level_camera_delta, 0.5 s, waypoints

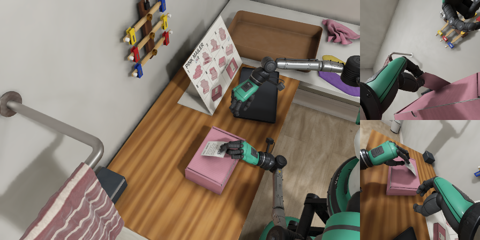R 219 1025 848, -7 100 -6, -86 -9 -50, 30, tips 15 24 124, 24 69 125, 7 69 125, -10 40 66, -21 39 60. L 134 1060 679, -94 29 17, 29 96 -2, 0, tips 14 -39 124, 23 -50 125, 6 -52 125, -10 -43 56, -22 -41 51. Base. Camera 1195, -3 79 62, 100 4 0

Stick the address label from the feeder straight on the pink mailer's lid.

R500500500500500500501t500501500i500500500m500500500r500500499l500500500 L510528495500500500500t501494498i499505498m500503498r500500500l501500500 B500500500
